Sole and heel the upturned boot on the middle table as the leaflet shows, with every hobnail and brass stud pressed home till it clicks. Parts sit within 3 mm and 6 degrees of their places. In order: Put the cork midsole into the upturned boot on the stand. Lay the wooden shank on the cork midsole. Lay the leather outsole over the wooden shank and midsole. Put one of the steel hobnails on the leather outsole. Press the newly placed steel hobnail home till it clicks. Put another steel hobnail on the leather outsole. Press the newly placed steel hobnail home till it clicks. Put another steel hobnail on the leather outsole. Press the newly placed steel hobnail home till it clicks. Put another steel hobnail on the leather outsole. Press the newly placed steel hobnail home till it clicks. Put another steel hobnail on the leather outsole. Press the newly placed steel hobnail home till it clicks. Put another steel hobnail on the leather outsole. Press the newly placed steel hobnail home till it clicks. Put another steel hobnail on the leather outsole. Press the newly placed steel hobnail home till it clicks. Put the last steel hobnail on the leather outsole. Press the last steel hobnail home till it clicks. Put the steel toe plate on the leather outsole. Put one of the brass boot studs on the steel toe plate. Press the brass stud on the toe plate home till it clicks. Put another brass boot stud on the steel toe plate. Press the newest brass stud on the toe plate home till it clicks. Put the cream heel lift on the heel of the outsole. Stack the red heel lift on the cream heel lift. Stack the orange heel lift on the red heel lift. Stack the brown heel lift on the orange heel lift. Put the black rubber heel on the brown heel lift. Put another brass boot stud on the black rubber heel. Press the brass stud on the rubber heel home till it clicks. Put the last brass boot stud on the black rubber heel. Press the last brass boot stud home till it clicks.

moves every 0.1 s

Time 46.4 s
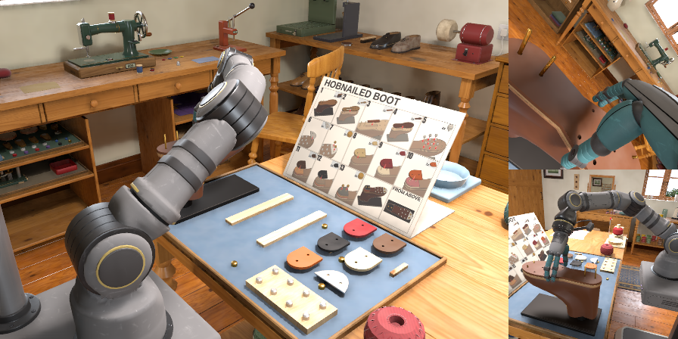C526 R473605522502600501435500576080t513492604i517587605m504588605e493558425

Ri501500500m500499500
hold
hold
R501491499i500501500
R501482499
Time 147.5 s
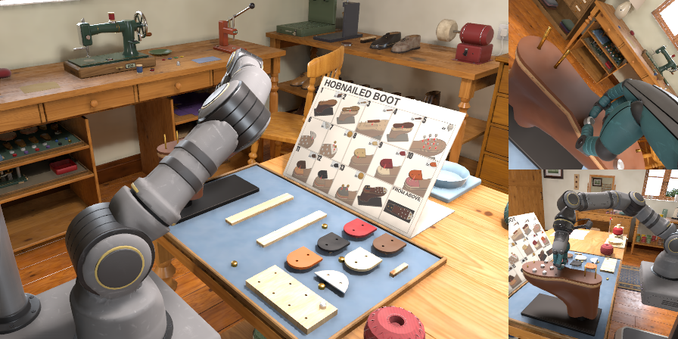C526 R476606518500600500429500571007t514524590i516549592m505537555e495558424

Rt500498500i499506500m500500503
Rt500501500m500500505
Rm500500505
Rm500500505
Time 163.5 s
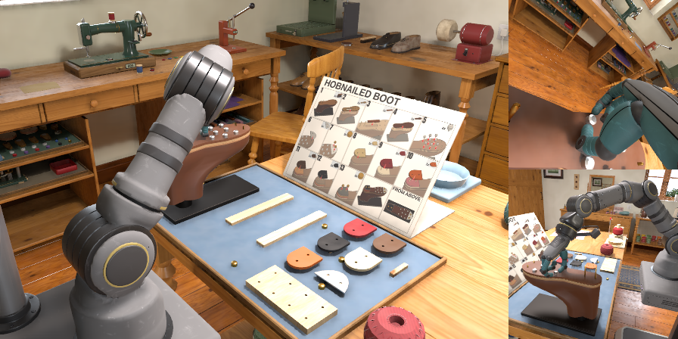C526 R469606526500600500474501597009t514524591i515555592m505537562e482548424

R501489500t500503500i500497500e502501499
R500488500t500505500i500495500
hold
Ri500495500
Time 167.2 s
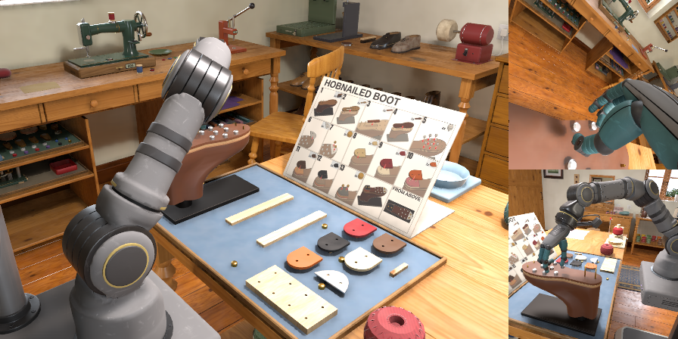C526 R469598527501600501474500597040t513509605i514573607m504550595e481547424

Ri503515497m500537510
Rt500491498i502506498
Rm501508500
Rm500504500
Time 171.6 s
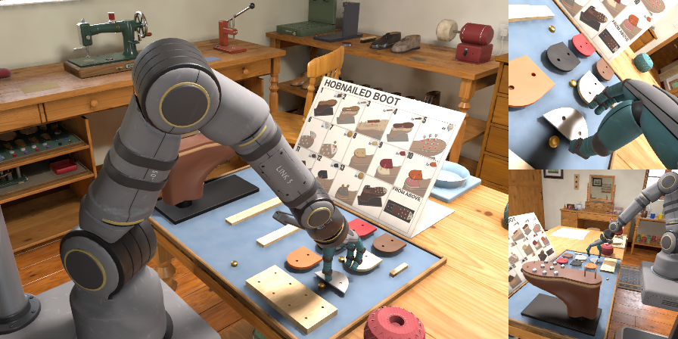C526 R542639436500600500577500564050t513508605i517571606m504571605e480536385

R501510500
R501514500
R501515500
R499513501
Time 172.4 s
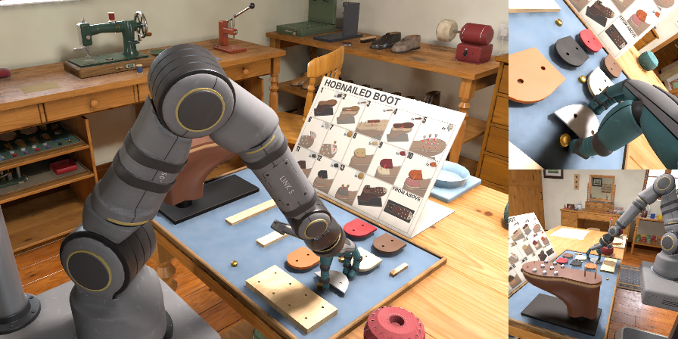C526 R541645437500600500576500564050t513508605i517571606m504571605e484538387

R498499503
hold
Rt500503500i500498500m500497500
Rt500505500i500496500m500495500
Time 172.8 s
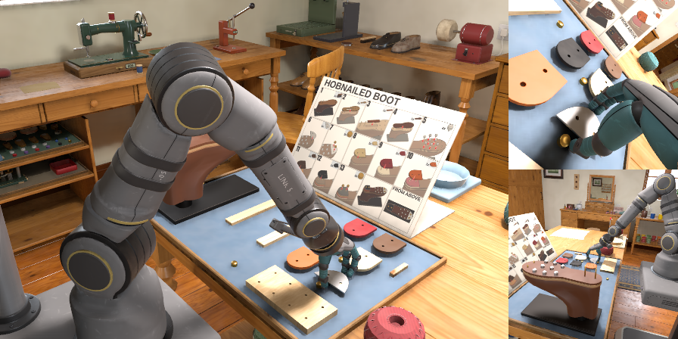C526 R541645438500600500576500564047t513509605i517570606m504569605e483537388

Ri500496500m500495500
Rt500504500i500495500m500495500
Rt500504500i500495500m500495500
Rt500504500i500495500m500495500
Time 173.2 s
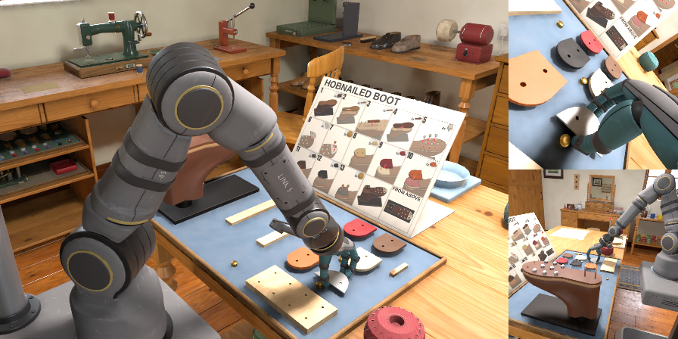C526 R541645438500600500576500564038t513513605i517564606m504564606e483537388

Rt500499500i500499500m500499500
Rt500505499i500497499m500499499
Rt501510499i500494499m500498499
Rt501514498i500492499m500496499
hold
Rt501513498i500491499m500494499
Ri500491498
Rm500495499
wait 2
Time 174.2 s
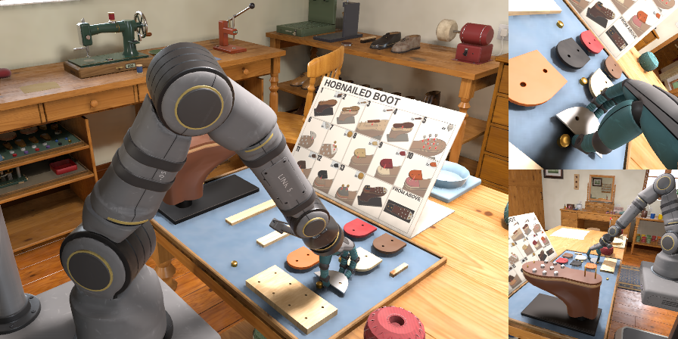C526 R541645438500600500576500564036t513514605i518563605m503563605e483537388

R500495500
R500490500
R499479502
R498470506
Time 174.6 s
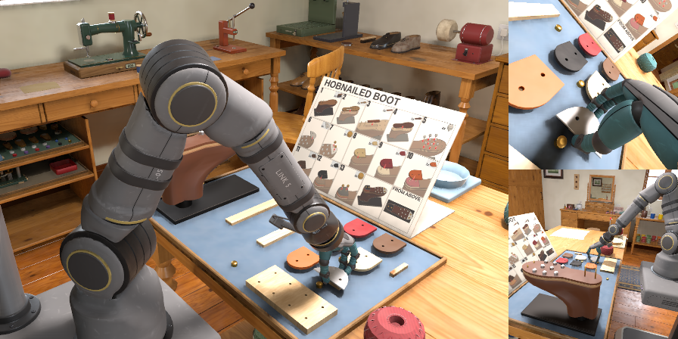C526 R540641438500600500576500564036t513514605i518563605m503563605e482536387

R491464521
R484464536
R477465551
R473465559
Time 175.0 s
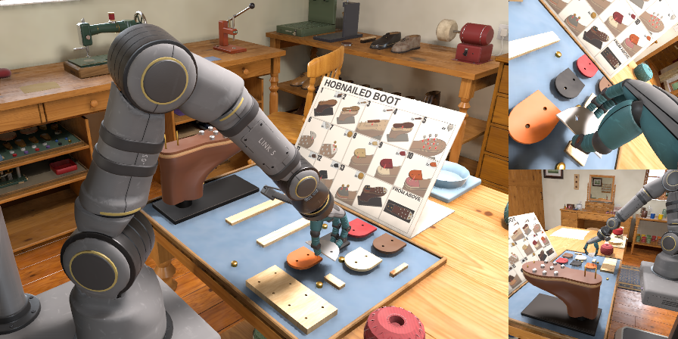C526 R536631448500600499576500564036t513514605i518563605m503563605e472532392

R471464563
R471464564
R470465564
R470465564
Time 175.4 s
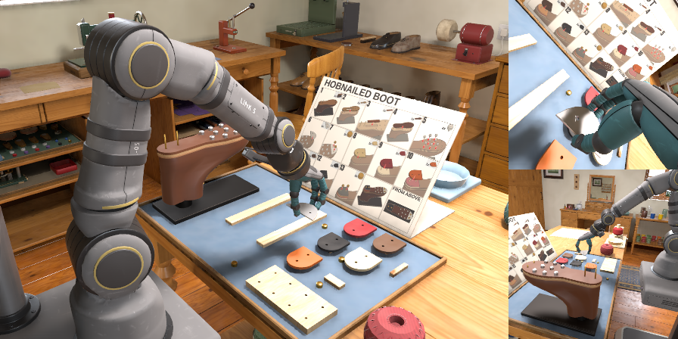C526 R527620467500600499576500565036t513514605i518563605m503563605e464531399

R470466564
R470466564
R471466564
R471466564
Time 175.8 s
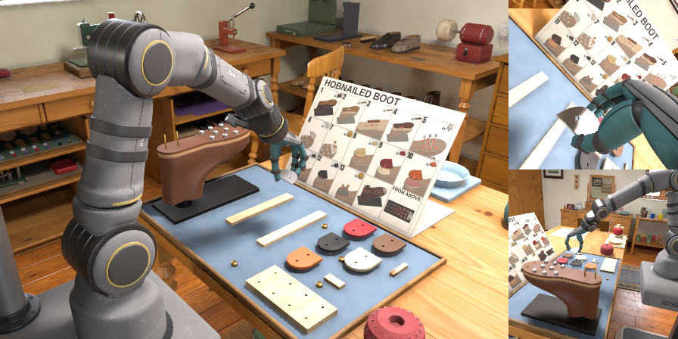C526 R518610486500600499577500564036t513514605i518563605m503563605e464532404

R471466564
R470467564
R469470565
R469474566
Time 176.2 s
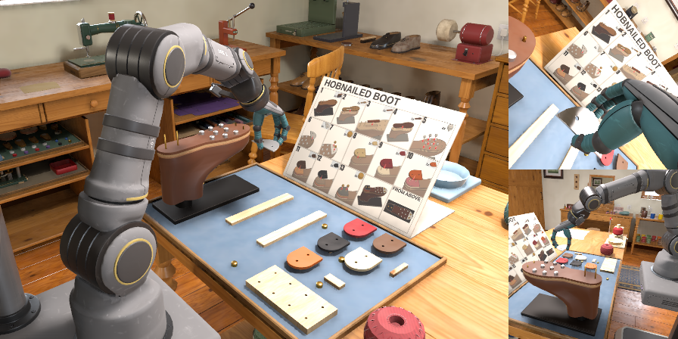C526 R508600506500600499577500564036t513514605i518563605m503563605e466535413

R468481567e510526546
R468489568
R468495568
R469500566
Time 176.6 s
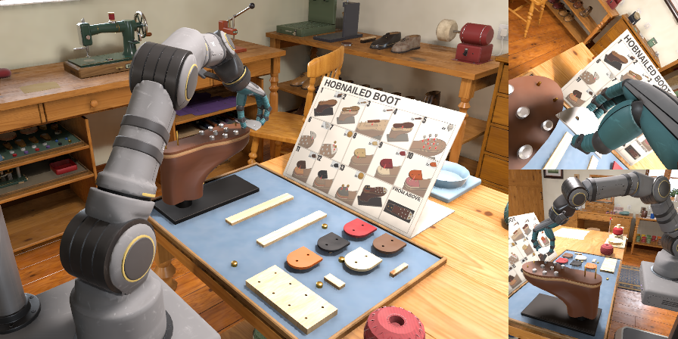C526 R499597526500600499576501564036t513514605i518563605m503563605e468544428

R474505554
R481509539
R490508522
hold
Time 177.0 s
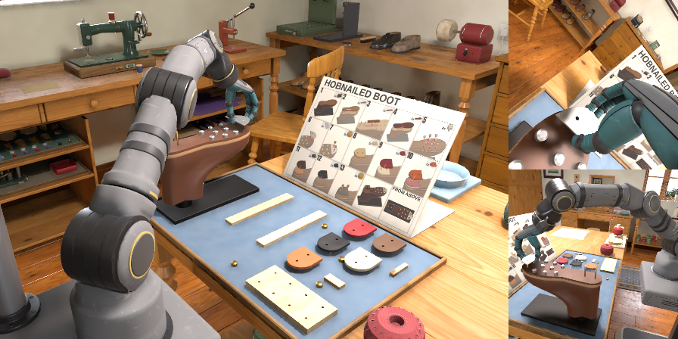C526 R492599539500600499577500564036t513514605i518563605m503563605e466557441

hold
hold
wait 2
R501502499499499500500
R501505499
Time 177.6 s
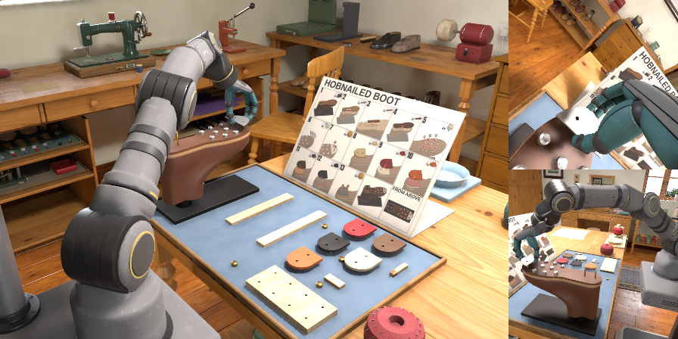C526 R492600539501600499576500565036t513514605i518563605m503563605e466558442

R502508499498499500500
R502510499t500510498i499494499m501496499
Rt500503500i500498500m500499500
R501505499t500499500i500501500m500501500
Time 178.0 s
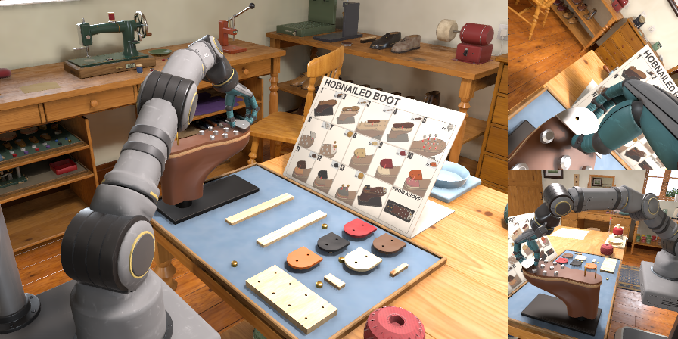C526 R492602539501600498576501565037t513513605i518563605m504563605e466558443

Rt500499500i500501500m500502500
Rt500499500i500502500m500502500
Rt500498500i500502500m500502500
Rt500494500i500506500m500506500
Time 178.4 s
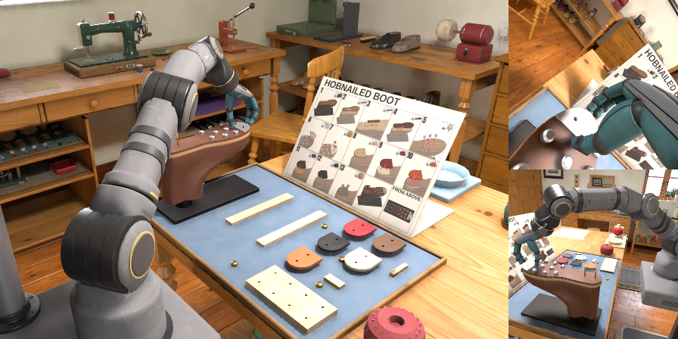C526 R493603539501600498576501565040t513512605i518565605m504565605e466559443

Rt500493500
Rt500493500
hold
hold
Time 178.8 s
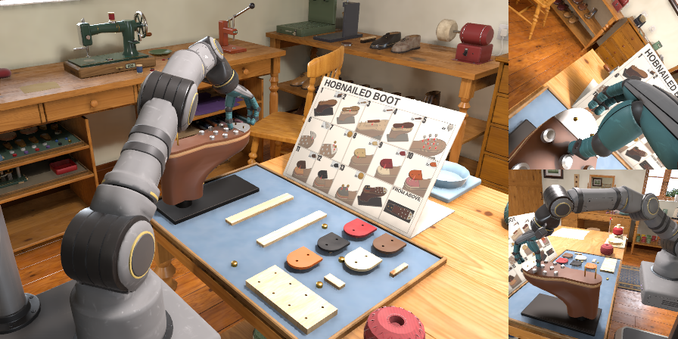C526 R492603539500600498576501565052t513506605i518570605m503571605e466559443

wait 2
R500493500t500500499
R500486500
R500481500t500502500
R501481499
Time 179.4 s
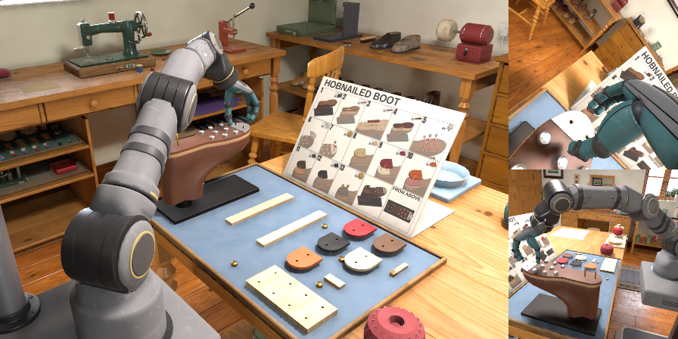C526 R492599539501600498576501565051t513506604i518570605m503571605e466559443

R501486499
Rt500501500
Rt500501500
hold
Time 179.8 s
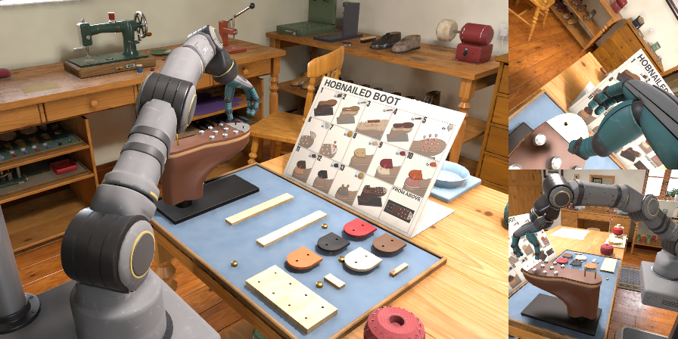C526 R492597539501600498576501565050t513508604i518570605m503571605e465559443

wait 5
R501499498
hold
hold
R501499499
hold
hold
Ri500501500m500499500
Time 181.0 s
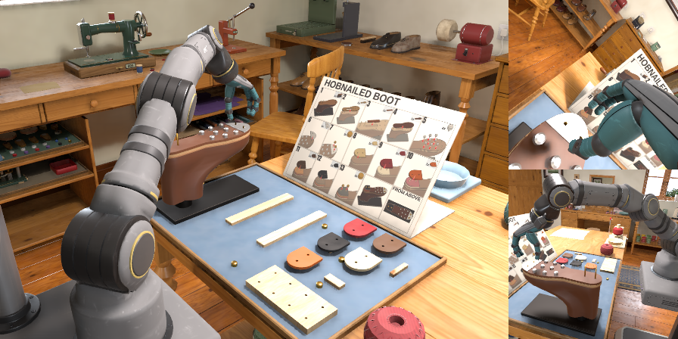C526 R492597539501600498576501565050t513508604i518570605m503571605e465559443

Rt500496501i499506501m500490496
Rt500489500i497512500m500475483
Rt500484499i496514499m501470468
Rt500486498i496512498m502477466
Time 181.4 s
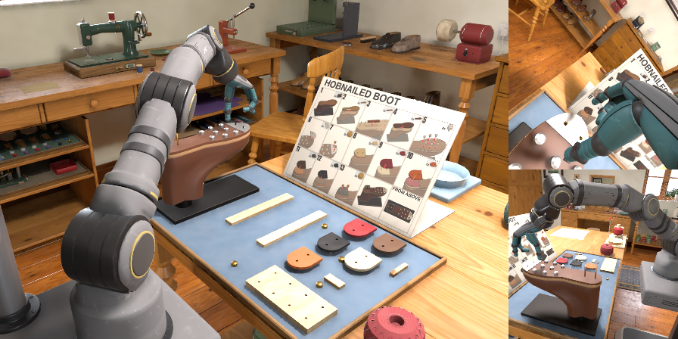C526 R492597539501600498576501565054t513496605i515584605m504542582e465559443

hold
hold
Rm500499494
hold
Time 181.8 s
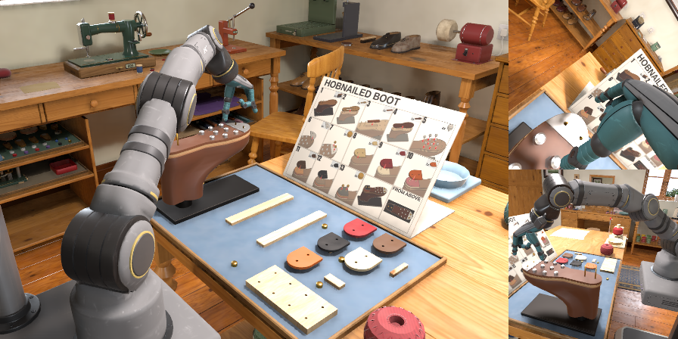C526 R492597539501600498576501565060t513490603i513589604m505536565e465559443

Rm500500496
hold
Rm500500499
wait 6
R501499493500495501500t500508500i500496501
R501499485500491501500t500512497i500491499
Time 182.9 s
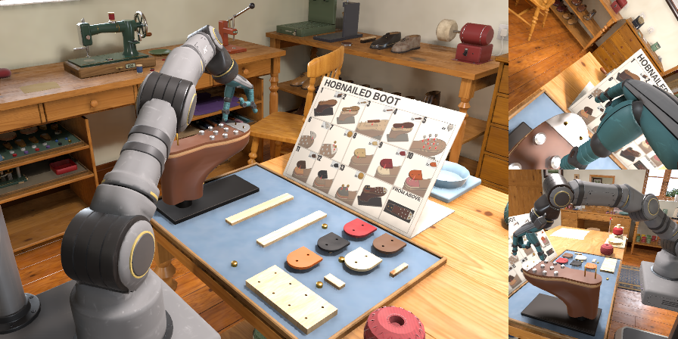C526 R492597539501600498575501566058t513491603i513588604m505536562e466559443

R501498475500484501500t500515491i500489496
R500498466500480501500t500513487i500487488
R500498462500476501500t500511490i500489488
R499498459501475501500t500511494i500490491
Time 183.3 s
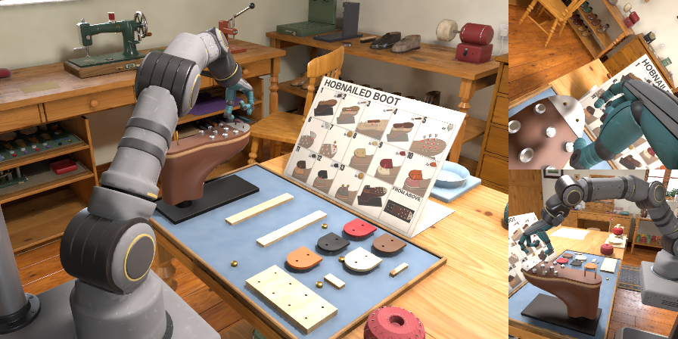C526 R493597531500600498562502578031t513509593i513570595m505536562e469547431

R500498457501474500500t501510498i501490497
R500498456501474500500t501506499i501491499
R500499453500474500500i500495500
R500499450500474501500i500496500
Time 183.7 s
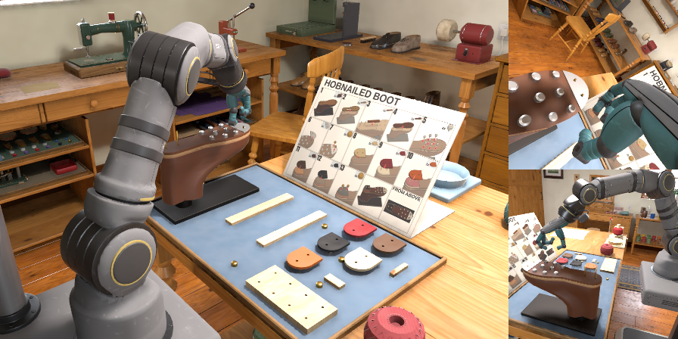C526 R492596518501600499539500592018t514518590i514560592m505536562e471538417

R500499447500474501500
R500500444500474501500t500501500
R500508441500474501500t499499500i500499499
R500517438500475501500t500502500i501496499m500500499
